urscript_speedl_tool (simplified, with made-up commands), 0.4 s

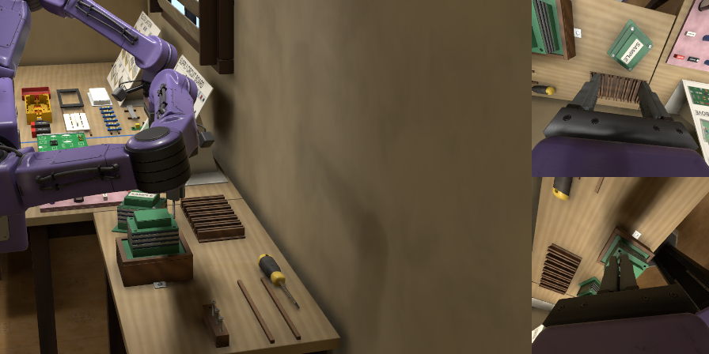R -172 633 1610, 0 100 -1, -50 -1 -86, 8. L -235 617 1856, 0 100 0, -28 0 96, 68. Base. Camera 1591, 1 35 94, 100 -2 0

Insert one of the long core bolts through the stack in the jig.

right: speedl(in_tool([-0.005, -0.001, 0.016, 0.00, 0.00, -0.02]), a=5)
right: rq_move(255)
left: speedl(in_tool([0.000, 0.000, 0.000, 0.00, 0.00, 0.00]), a=5)
left: rq_move(70)
set_base([0.000, 0.000, 0.000])
